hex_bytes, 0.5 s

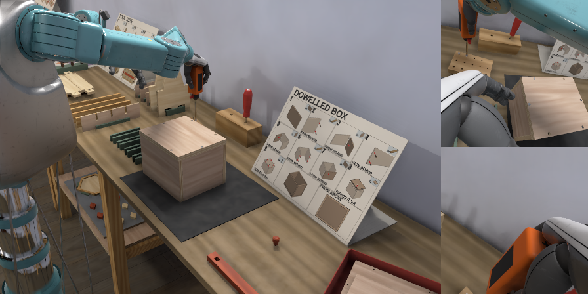R -85 555 1514, -7 98 18, 81 -5 59, 33, tips -1 22 121, 21 68 124, 6 72 127. L -276 452 1268, 28 52 -81, -65 -51 -56, 96, tips 16 13 123, 21 -104 125, 4 -106 126. Base. Camera 739, 1 48 88, 100 -1 0

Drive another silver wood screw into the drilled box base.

81E809776800800800CF1800800800800800800800800800800800800800800800004800800800800800800800800800800800800
